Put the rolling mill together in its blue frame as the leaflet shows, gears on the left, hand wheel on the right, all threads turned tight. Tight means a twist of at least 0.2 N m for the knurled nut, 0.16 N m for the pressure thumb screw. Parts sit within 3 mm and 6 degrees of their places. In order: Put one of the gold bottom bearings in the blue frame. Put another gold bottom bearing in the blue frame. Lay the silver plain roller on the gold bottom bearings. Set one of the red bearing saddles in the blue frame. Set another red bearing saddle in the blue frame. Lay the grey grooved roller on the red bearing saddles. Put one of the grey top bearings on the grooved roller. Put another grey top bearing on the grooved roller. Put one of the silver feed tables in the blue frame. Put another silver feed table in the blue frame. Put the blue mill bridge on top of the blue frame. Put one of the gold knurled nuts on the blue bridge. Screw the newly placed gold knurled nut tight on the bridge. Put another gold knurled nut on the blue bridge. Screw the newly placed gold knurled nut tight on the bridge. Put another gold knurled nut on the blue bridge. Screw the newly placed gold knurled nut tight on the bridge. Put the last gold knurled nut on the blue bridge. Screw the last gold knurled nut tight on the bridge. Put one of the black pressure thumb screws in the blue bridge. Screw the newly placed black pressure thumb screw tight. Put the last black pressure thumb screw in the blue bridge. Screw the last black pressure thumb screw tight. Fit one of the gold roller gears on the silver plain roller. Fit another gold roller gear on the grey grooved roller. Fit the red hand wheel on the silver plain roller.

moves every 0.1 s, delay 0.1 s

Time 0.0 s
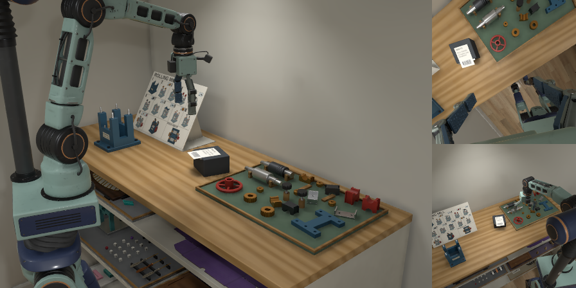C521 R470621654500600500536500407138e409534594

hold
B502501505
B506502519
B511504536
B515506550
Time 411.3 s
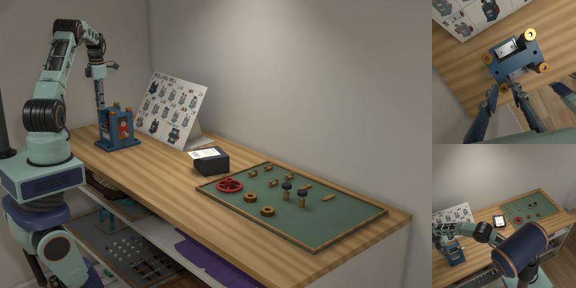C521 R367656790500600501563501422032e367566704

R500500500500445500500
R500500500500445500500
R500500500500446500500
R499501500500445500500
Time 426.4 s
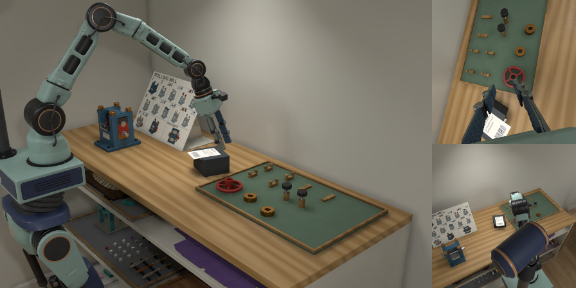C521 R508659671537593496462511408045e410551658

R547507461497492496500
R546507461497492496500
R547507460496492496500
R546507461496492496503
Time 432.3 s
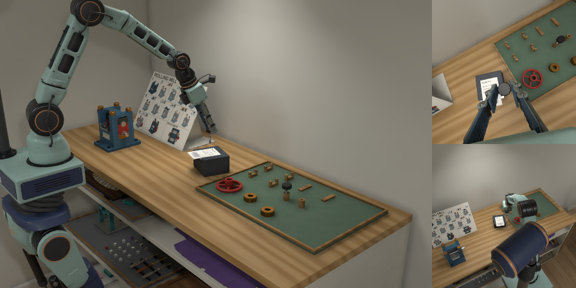C521 R485650699537591518544499410032e393539651

R454491541500491501500
R454492541500490501500
R453492541501490501500
R453491540501491501500
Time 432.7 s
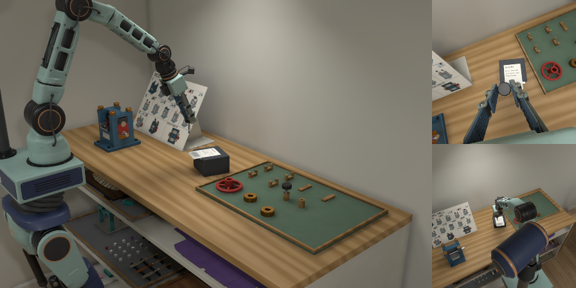C521 R465646717534591523557500418032e384536652

R453491541501491501500
R454492541501491500500
R454492541501491500500
R454491540501490500500
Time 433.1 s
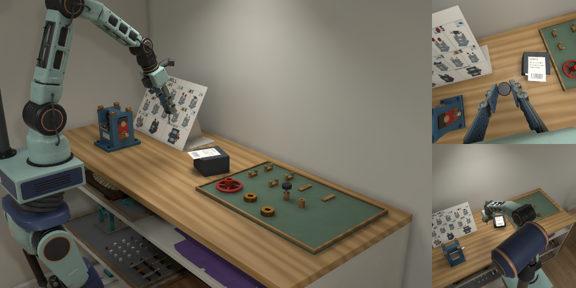C521 R444643735530591528567501426032e378535654

R454491541501490500500
R454492541502491500500
R454492540502491500500
R453492540502491499500
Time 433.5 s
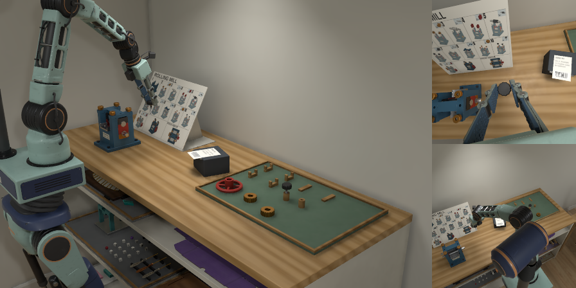C521 R424639753526590534577502436032e374536658

R454492540502491499500
R454492541502491499500e499505515
R454491541502490499500
R454492540502491499500
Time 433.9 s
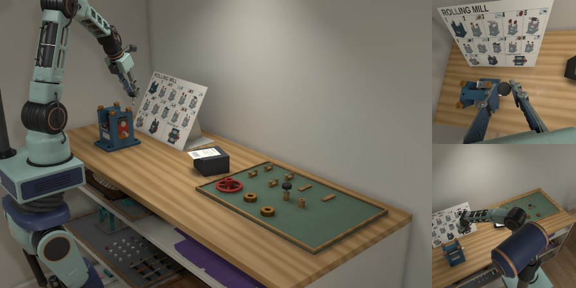C521 R403635771523589539585501447032e373538666

R453492540502491499500
R454495539502491498500
R457499537503492499500
R467511529502493499500
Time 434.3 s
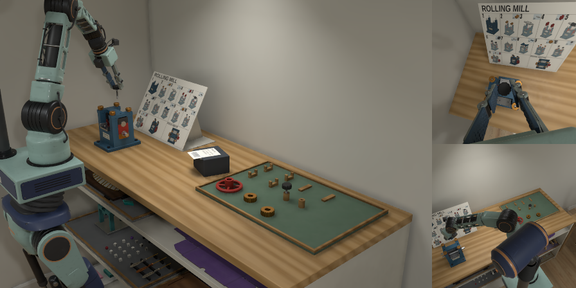C521 R383632788519588544591500459032e370542676

R479522519502495499500
R490524509
R497519502
R500511500
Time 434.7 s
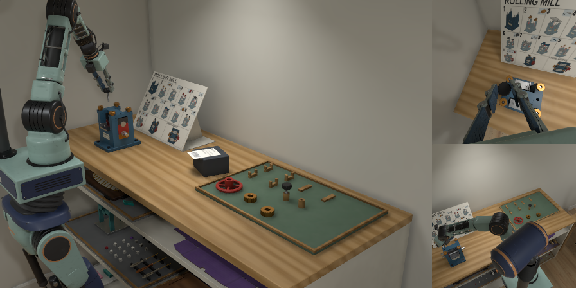C521 R375641795518587546593500464032e368546683

R501507499
hold
R500501500
hold
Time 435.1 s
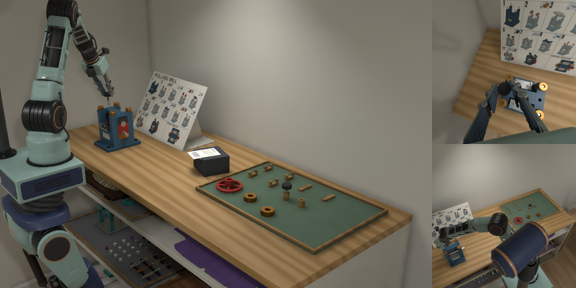C521 R375643795518587547593500464032e368546683

hold
hold
R500503499499499501500
R500506500498498502500
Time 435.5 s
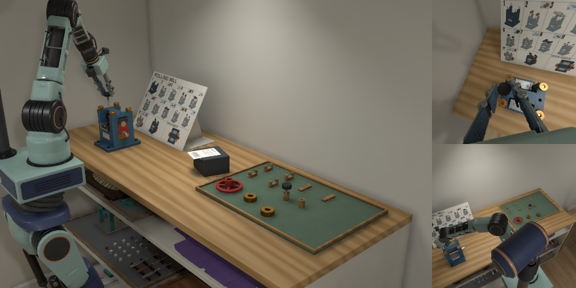C521 R375644795517587546594500465032e369547683

R500508500498498502500
R500508500
R500506500
R500506500
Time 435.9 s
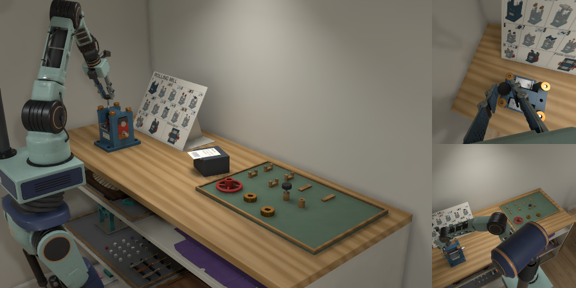C521 R375647795515588545594501467032e370548685

R500506500
R500506500
hold
hold
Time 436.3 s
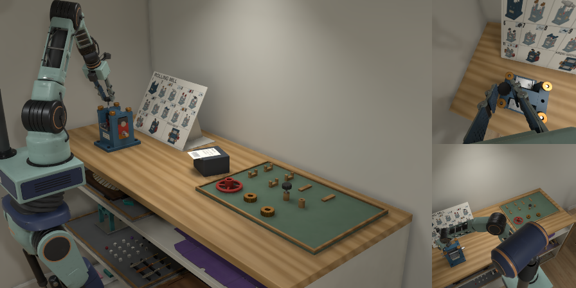C521 R375649795515588545594501467032e370548686

hold
hold
R500501500500501500510
hold
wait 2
